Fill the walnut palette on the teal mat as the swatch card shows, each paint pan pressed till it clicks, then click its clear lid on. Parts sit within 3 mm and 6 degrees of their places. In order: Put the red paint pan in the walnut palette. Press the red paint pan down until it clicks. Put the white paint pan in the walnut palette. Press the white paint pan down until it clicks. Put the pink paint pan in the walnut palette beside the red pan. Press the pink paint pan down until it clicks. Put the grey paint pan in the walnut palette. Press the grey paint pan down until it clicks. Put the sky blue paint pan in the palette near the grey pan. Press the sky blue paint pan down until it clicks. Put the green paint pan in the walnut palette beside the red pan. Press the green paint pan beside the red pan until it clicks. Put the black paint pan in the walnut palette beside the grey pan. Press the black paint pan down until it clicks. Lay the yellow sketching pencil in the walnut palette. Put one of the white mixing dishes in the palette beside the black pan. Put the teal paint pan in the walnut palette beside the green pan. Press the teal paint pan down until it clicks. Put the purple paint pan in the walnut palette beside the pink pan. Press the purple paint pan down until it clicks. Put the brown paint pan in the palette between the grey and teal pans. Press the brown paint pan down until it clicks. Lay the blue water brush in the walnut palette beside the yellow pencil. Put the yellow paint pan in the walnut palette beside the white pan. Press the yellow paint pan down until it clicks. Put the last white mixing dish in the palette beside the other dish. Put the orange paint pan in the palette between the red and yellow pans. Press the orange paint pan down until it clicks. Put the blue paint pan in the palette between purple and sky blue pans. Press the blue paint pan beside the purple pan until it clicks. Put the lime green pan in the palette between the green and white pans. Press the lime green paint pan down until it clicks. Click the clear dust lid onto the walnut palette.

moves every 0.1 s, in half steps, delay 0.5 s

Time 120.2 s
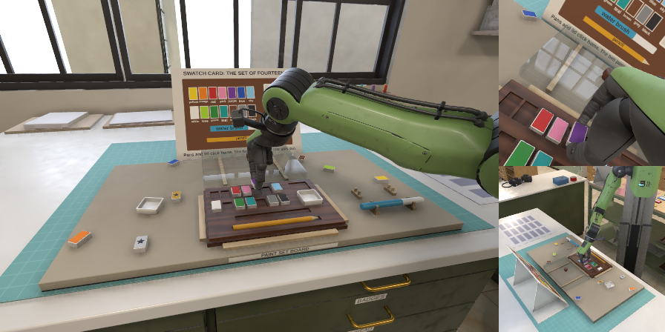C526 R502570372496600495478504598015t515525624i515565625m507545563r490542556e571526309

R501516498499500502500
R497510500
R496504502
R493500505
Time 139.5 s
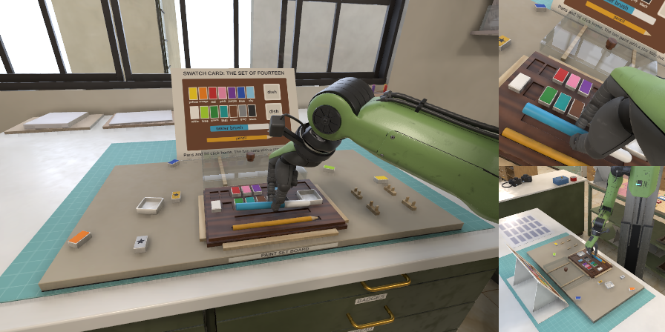C526 R510571351482597487481510598001t515536624i516559626m507545563r490543556e580531286

R500500500
hold
Rt501509497i501490496
Rt500503499i500497499
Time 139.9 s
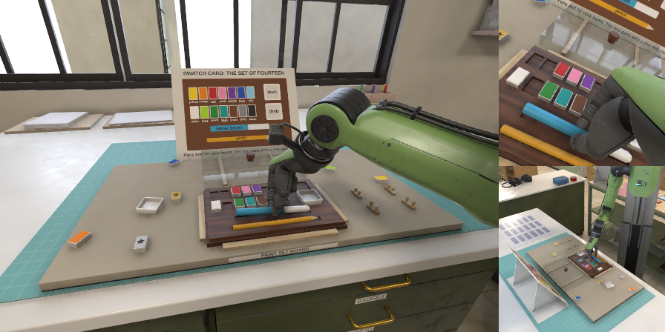C526 R510574351482597486482511598001t515536624i516559626m507545563r490543556e580531285

Rt500499500i500501500
Rt500498500i500502500
Rt500497500i499504500
Rt500497500i499504500
hold
Ri499503500
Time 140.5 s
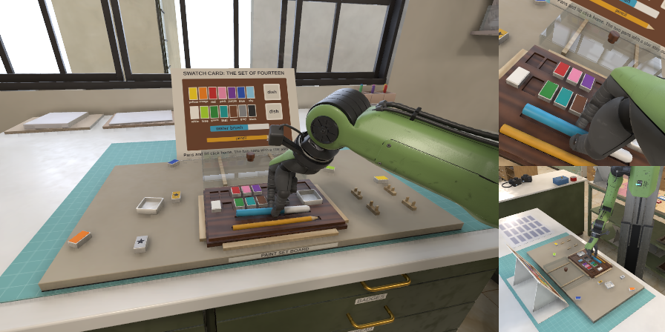C526 R510574351482597486482511598003t515535624i516559625m507545563r490543556e580531285

Ri500503500
R500494500
R500486500
R500474500i500499500m500500502r500499503
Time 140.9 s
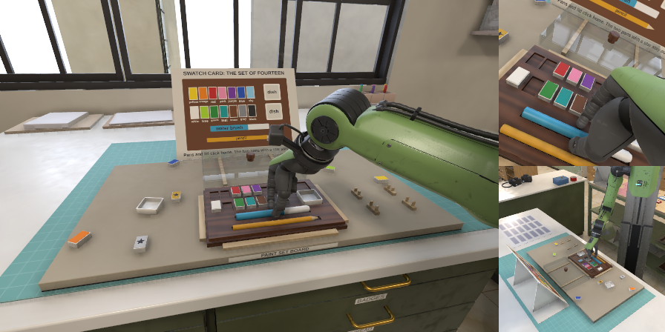C526 R510574351482597486482511598007t514532624i515562625m507545563r490543556e580531285

R500470500500502500500t501499500m500499507r500498506
R498478499m500497505r500497507
R498492499498500499500m499500503r500498506
Rm499499504r500500504
R499500502r500500503
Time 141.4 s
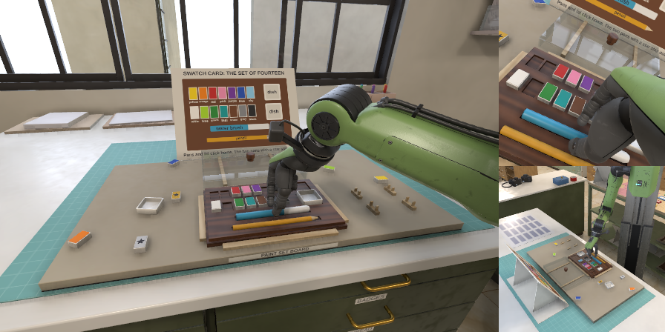C526 R511572351482597486482510598010t514531624i515566625m507545563r490543556e580531285

R505498504500504500500t500495500i500504500m500499504
R530494517496522502500t500489500i500510500
R561490533493544502500m500501502
R586494550494558498500
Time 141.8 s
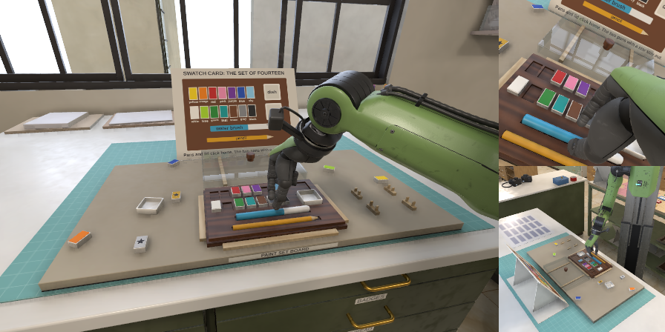C526 R510568351483597486482511598009t515530624i515564625m506543568r490540563e580531286

R601498560497560495500
R607502565501558490500m500500501
R610504565505556488500m500500501
R613504565506554487500
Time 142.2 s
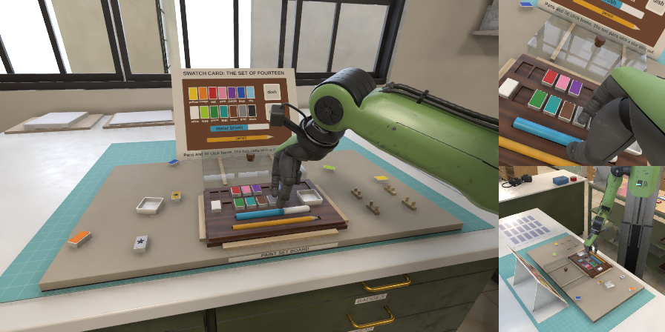C526 R514568353481597486492512599018t515523624i515571625m506542572r490540566e581531288

R614504563507554485500
R616502562509554487500
R614502560510554488500
R612504556512556489500
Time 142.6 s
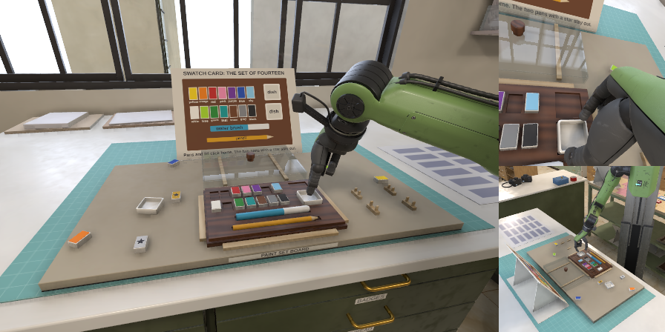C526 R534567365480598493533513593025t515519624i515574625m506543574r490540566e593525298

R605506552513558490500
R594510543514560493500
R577514536513560498500
R554522523512556502500
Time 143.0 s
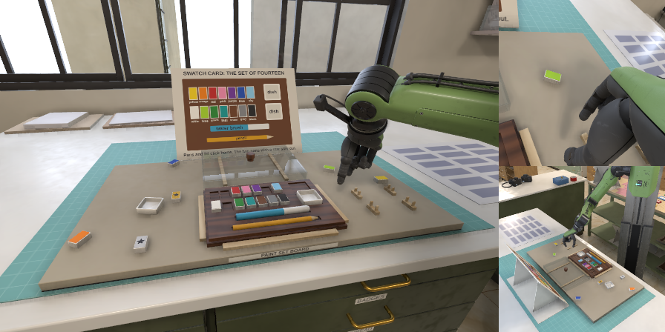C526 R557569378489599505567504574025t515519624i515575625m506543574r490540566e602518307

R535524514510548503500
R519516506506528502500
hold
hold
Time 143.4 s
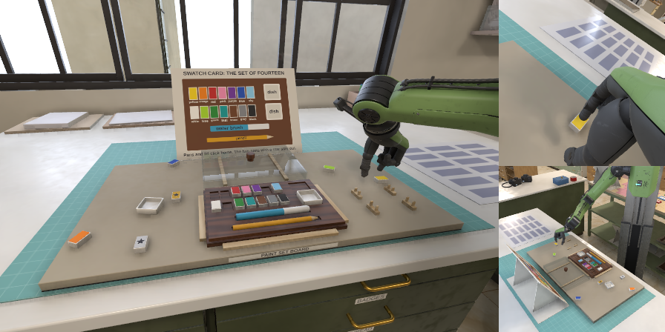C526 R578571389498599516591495541025t515519624i515575625m506543574r490540566e604513314

hold
hold
R500502500
R500508500e499508502
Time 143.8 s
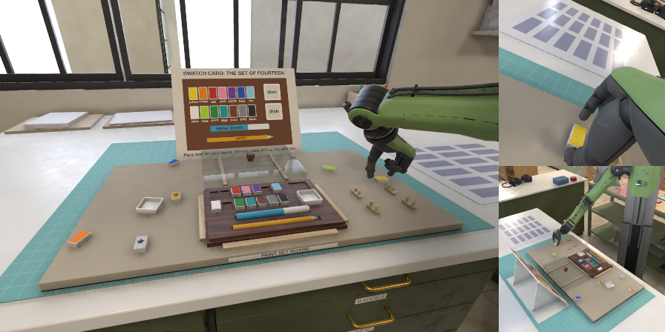C526 R584575392502598522599495514025t515519624i515575625m506543574r490540566e599514318

R498514499e499516502
R498516499e499518502
hold
hold
hold
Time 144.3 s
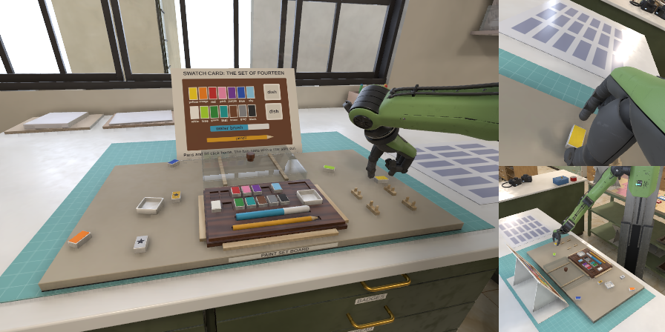C526 R584575392502598522599495514025t515519624i515575625m506543574r490540566e599514318

hold
Rt500505500i500496500
Ri500494500
Rt500505499i500495499m500500499
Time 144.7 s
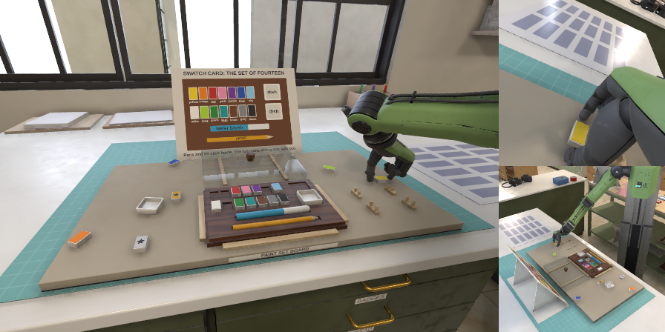C526 R584578392502598522599495514025t515519624i515575625m506543574r490540566e599517318

Rt500503500i500497500m500501500
Rt500503500i500496500
Ri500498501m500500501
Rt500503500i500496500
Ri500497499
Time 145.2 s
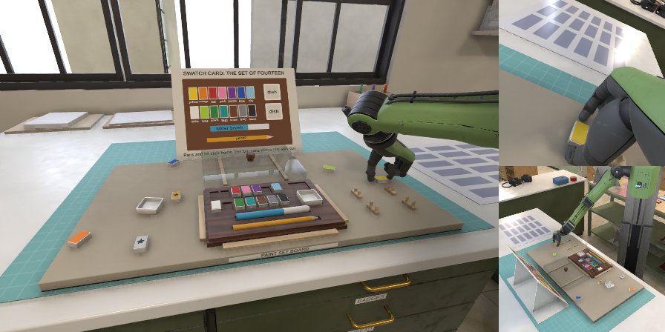C526 R584578392502598522599495514020t515522624i515572625m506543574r490540566e599517318

Rt500507499i500492498m500500497r500501498
Rt501512497i502488497r500500497
R500494500m500500497
R500474497503496497500t501514497i502488497m500500497r500500497
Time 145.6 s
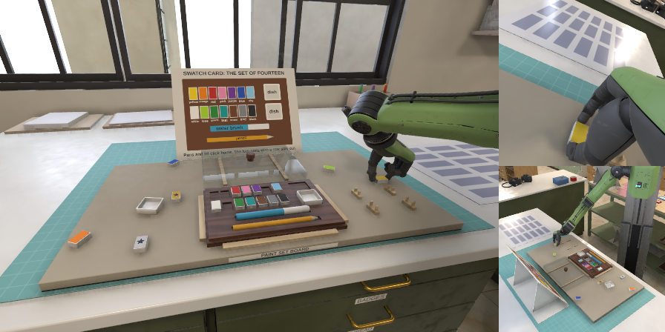C526 R584578392502598522599495514016t515525624i515568626m506544574r490540566e599517318

R502454494505490494500t501513497m500500497r500500497
R506448487508480494500i501487497m500500497
R508454481509474492500m500500497r500500497
R504474485504480495500
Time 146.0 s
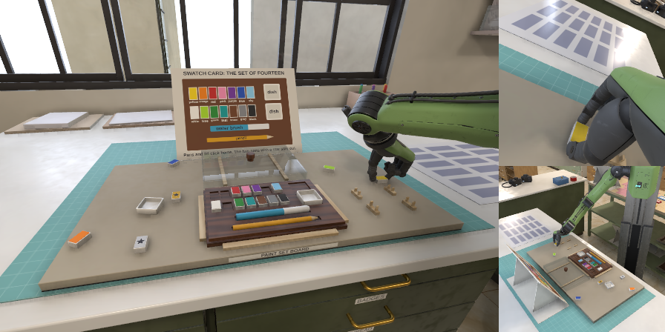C526 R584578392502598522599495514014t515526624i516567625m506544572r490540563e599517318

R501492496501492498500m500500497r500501497
hold
Rm500500497
Rm500501498r500501499 B500500501
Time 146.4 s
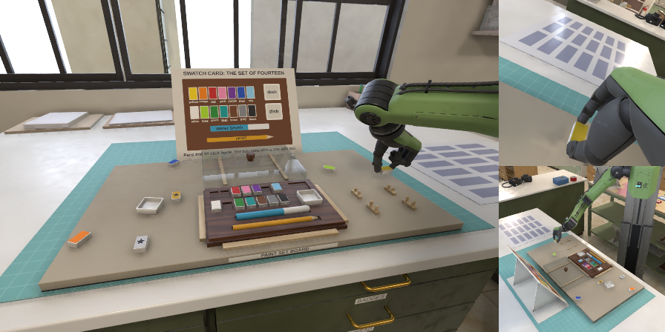C526 R585569390504596526597490523014t515527624i516567625m506544568r490540560e605514317

B500500507
B500500517
Rm500501499r500501499 B500500530
R494498500 B500500542
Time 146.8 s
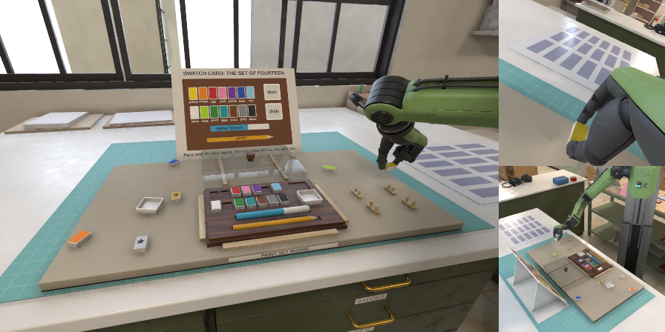C526 R586567389503596528595488529014t515527624i516567626m506544565r490541557e610511315

B500500554
B500500562
B500500570
B500500576
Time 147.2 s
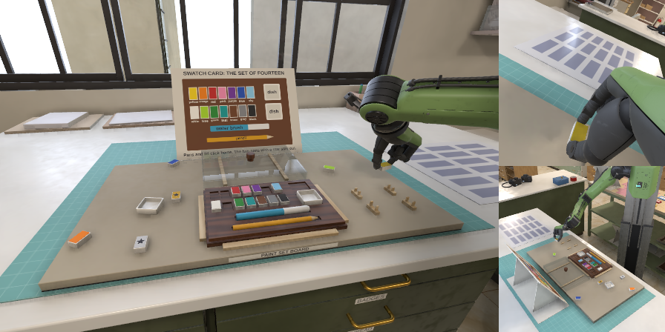C526 R581567390502596528594488532014t515527624i516567626m506545563r490542556e609511317

B500500580
R497500500 B500500582
B500500583
R498500499500498500500 B500500581
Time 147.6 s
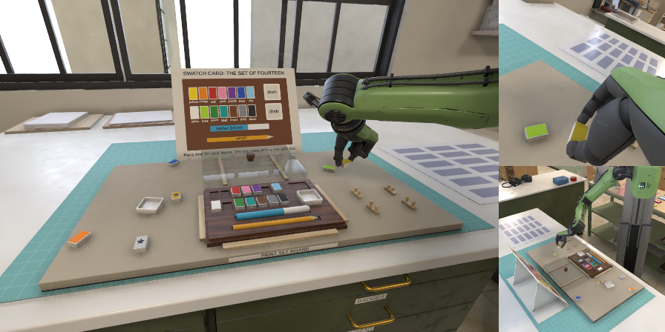C526 R556567394498596528588489546014t515527624i516567626m506545563r490543556e596511325

B500500578
B500500572
B500500566
B500500557
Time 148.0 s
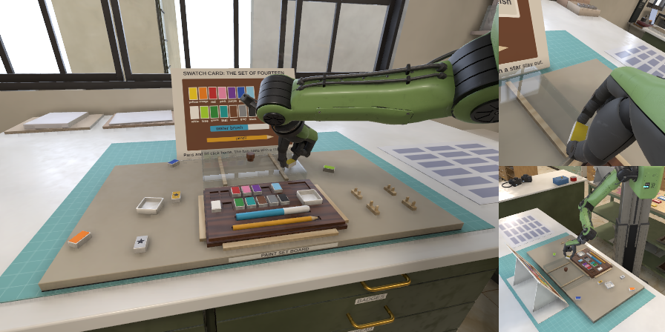C526 R519567392492596526575489565014t515527624i516567626m506545563r490543556e575511333

B500500547
R503500500 B500500536
B500500524
B500500511
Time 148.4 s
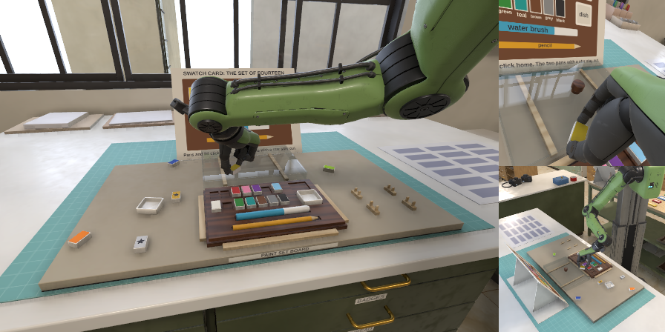C526 R486567382486596524559489580014t515527624i516567626m506545563r490543556e552511337

R502500501500502500500
hold
hold
hold
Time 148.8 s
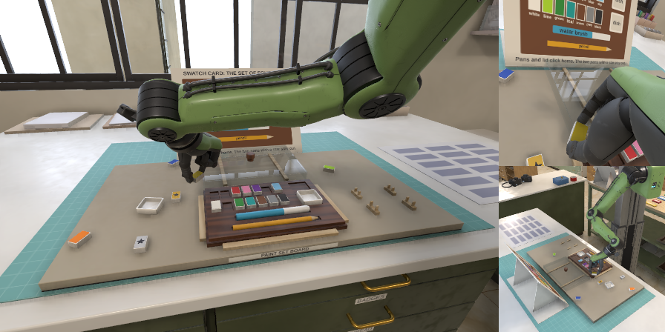C526 R468567373483596522548488587014t515527624i516567626m506545563r490543556e538511336

hold
R517498496505478507500
R532496493508458515500
R544494488506446518500
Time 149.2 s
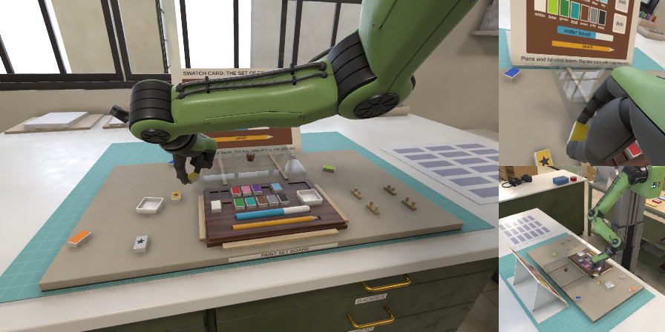C526 R467567372483596522548488587014t515527624i516567626m506545563r490543556e535511336

R543492487500444513500
R540500487492444506500
R532508490484448500500
R522520493477456496500
R515528495474464494500
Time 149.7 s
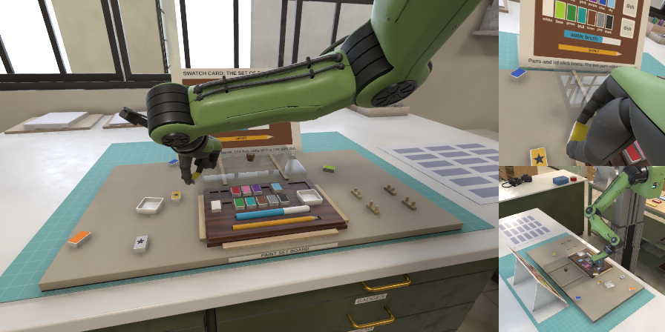C526 R469567372476595522536487592014t515527624i515567626m506545563r490543556e544506340

R513522498481478494500
R508508499493492496500
hold
R503498500
